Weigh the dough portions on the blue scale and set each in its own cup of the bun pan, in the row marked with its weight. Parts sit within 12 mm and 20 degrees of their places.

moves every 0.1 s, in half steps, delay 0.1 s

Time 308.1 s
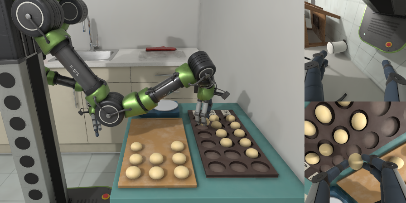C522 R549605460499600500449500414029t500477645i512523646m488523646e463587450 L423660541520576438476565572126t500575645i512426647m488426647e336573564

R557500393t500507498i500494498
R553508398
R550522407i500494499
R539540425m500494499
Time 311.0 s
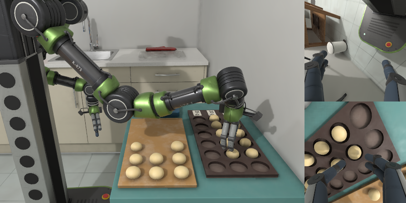C522 R563609430500600500449500414050t500466645i512533647m488533647e473577436 L423660541520576438476565572126t500575645i512426647m488426647e336573564

R409484519
R400492521
R393498521
R389500523
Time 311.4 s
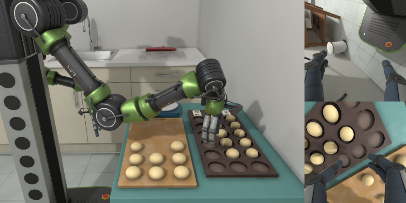C522 R547605433501600500449500414060t500461646i512538647m488538647e463586439 L423660541520576438476565572126t500575645i512426647m488426647e336573564

R391502523
R399504522
R419510518
R442512512
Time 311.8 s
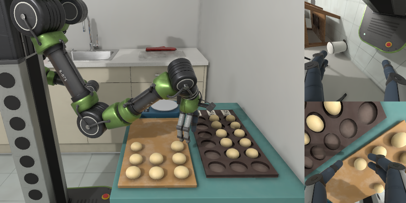C522 R526605437501600500449500414060t500461646i512538647m488538647e445596443 L423660541520576438476565572126t500575645i512426647m488426647e336573564

R468512506
R484510503
hold
R498502501
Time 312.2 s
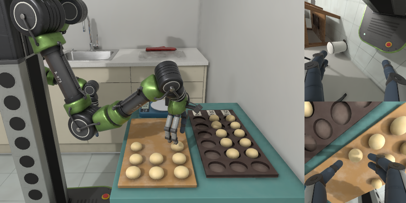C522 R520608438500600500449500414060t500461646i512538647m488538647e441597444 L423660541520576438476565572126t500575645i512426647m488426647e336573564

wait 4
R500500500
hold
hold
hold
R499516498t500505500i500495500m500495500
R500530497
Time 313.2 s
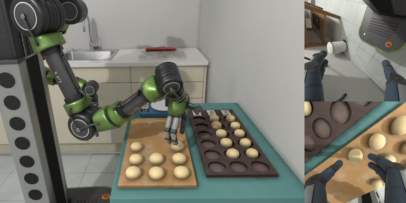C522 R520608438500600500449500414060t500461646i512538647m488538647e441597444 L423660541520576438476565572126t500575645i512426647m488426647e336573564

R502540499t500505500i500495500m500495500
R500538500t500502500i500499500m500499500
R500530500t500505499i500497499m500496499
R499518498t500503500i500497500
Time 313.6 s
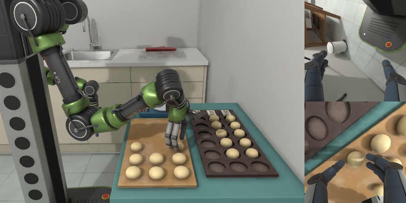C522 R521615438500600500449500414050t500466646i512533647m488534647e438598445 L423660541520576438476565572126t500575645i512426647m488426647e336573564

R499508498t500504499
Rt500501500m500499500
R498500501
Rt500499500
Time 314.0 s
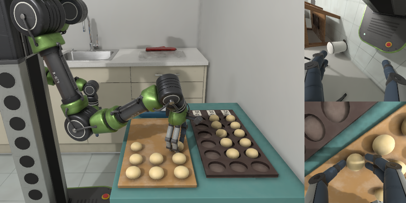C522 R521617438500600500449500414044t500469645i512531647m488531646e437598445 L423660541520576438476565572126t500575645i512426647m488426647e336573564

hold
Rt500504500i500495500m500496500
Rt500505500
Ri500495500m500496500
Rt500499500i500495500m500501500
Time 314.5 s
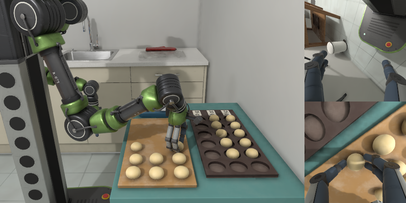C522 R521617438500600500449500414039t500472646i512527647m488528646e437598445 L423660541520576438476565572126t500575645i512426647m488426647e336573564

Rt500502500i500498500m500499500
Rt500506498i500496498m500496499
Rt500509498i500495498m500494499
Rt500507498i500496498m500496499
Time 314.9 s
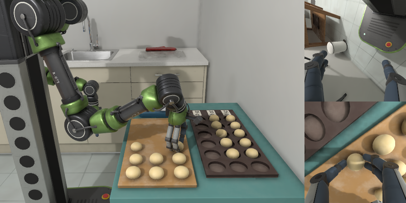C522 R521617438500600500449500414037t500473645i512526647m488528646e437598445 L423660541520576438476565572126t500575645i512426647m488426647e336573564

R498498501m500496499
R498486501i500495499m500495499
R498472504
R497450521
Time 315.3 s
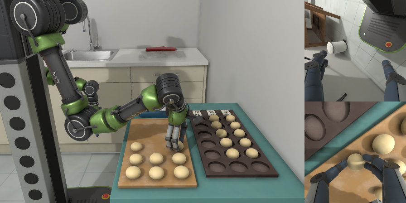C522 R521615438500600500449500414032t500475644i512524646m488526646e438598445 L423660541520576438476565572126t500575645i512426647m488426647e336573564

R495436544t500505499m500496499
R492442575i500496499
R491460599m500496499
R488480614t500505499i500495499m500495499
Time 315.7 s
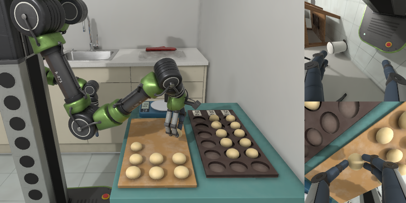C522 R520605450500600500449500414031t500476644i512524646m488525646e440598448 L423660541520576438476565572126t500575645i512426647m488426647e336573564

R488492620
R486496621t500505499
R486498621
R486498621t500506499
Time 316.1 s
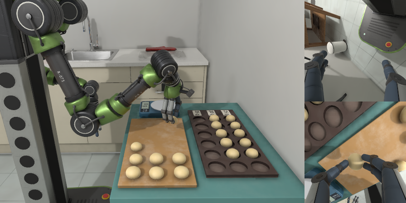C522 R518604472500600499449499414030t500477644i512523646m488525646e439598454 L423660541520576438476565572126t500575645i512426647m488426647e336573564

R486500621
R486500621
R489500621i500494499m500494499
R489498621
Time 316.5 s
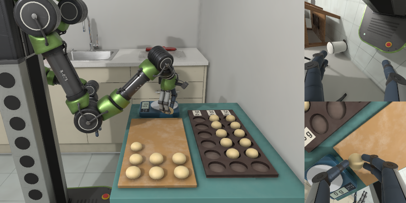C522 R515604494500600499449499414029t500477645i512523646m488524646e439598461 L423660541520576438476565572126t500575645i512426647m488426647e336573564

R488498620
R486502618t500507498
R487506612
R490516594
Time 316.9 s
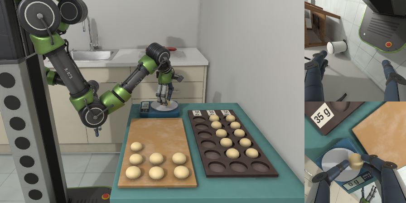C522 R513605516500600499449499414028t500477645i512522646m488524646e441596468 L423660541520576438476565572126t500575645i512426647m488426647e336573564

R491524573i500494499m500494499
R495528544
R497522521
R498514504
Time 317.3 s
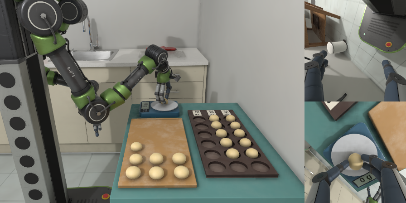C522 R512609526500600500449500414028t500478644i512522646m488523646e440596471 L423660542520576438476565572126t500575645i512426647m488426647e336573564

hold
R499506498
hold
hold
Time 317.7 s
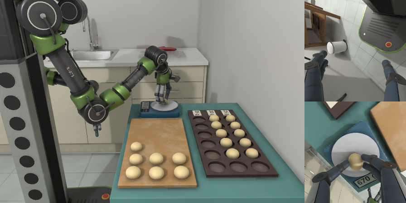C522 R512609527500600500449500414027t500479644i512522646m488523646e440596471 L423660541520576438476565572126t500575645i512426647m488426647e336573564

R499506498t500503499i500497499m500497499
R499508498t500499500i500499500m500499500
Rt500498500i500501500m500502500
Rt500496501i500502500m500502500
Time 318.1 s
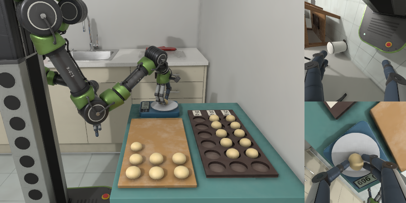C522 R512610527500600500449500414030t500477644i512523647m488525647e440596471 L423660541520576438476565572126t500575645i512426647m488426647e336573564

Rt500496501i500503500m500503500
R499500498t500493501i500507500m500506500
R499498498500502500500t500492501i500508500m500506500
Rt500494501i500505500m500504500
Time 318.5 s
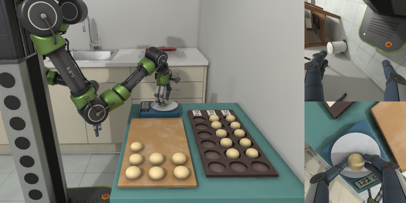C522 R512611527500600500449500414042t500471645i512529647m488530647e440596471 L423660542520576438476565572126t500575645i512426647m488426647e336573564

Rm500501500
hold
Rm500499500
hold
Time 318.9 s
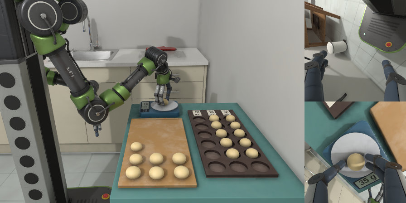C522 R512610527500600500448500414047t500468646i512532647m488532647e440596471 L423660542520576438476565572126t500575645i512426647m488426647e336573564

hold
hold
hold
hold
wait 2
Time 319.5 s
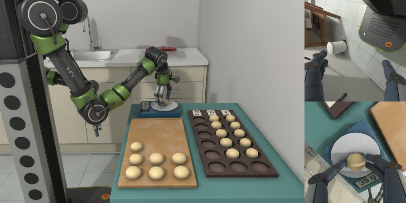C522 R512610527500600500448500414047t500468646i512532647m488531647e440596471 L423660541520576438476565572126t500575645i512426647m488426647e336573564

hold
R499500496
hold
hold
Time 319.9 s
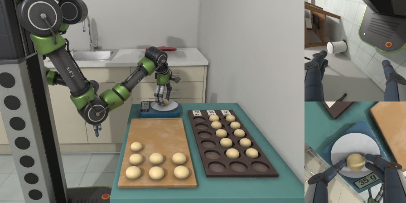C522 R512610526500600500448500414047t500468646i512532647m488531647e439596471 L423660541520576438476565572126t500575645i512426647m488426647e336573564

hold
Rt500505500i500496500m500496500
Ri500495500m500495500
Rt500505500i500495500m500495500
Ri500495500m500499500
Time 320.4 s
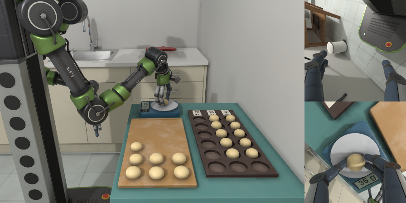C522 R512610526500600500448500414039t500471646i512528647m488528647e439596471 L423660541520576438476565572126t500575645i512426647m488426647e336573564

Rt500500499i500495500
Ri500495500
Rt500504499i500499499m500497499
Rt500508499i500497499m500495499
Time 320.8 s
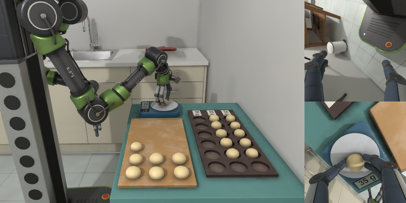C522 R512610526500600500448500414039t500471645i512524647m488528647e439596471 L423660541520576438476565572126t500575645i512426647m488426647e336573564

R499496498i500498499
R503488495i500496499m500495499
R512476490
R535472471t500506499i500495499m500494499
